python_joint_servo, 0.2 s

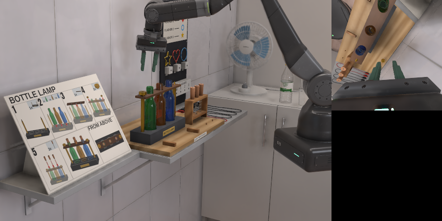R joints 22 43 56 -7 73 76, 617 -325 259, 8 -16 -98, 99 -11 10, 32. Torso joints 470. Camera 1042 1489 586, -26 -93 -26, -97 26 2
arm.servo_j([0.386, 0.752, 0.978, -0.125, 1.275, 1.334])
arm.gripper.move(0.032)
torso.move(0.470)

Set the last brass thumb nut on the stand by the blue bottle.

arm.servo_j([0.473, 0.751, 0.982, -0.106, 1.209, 0.855])
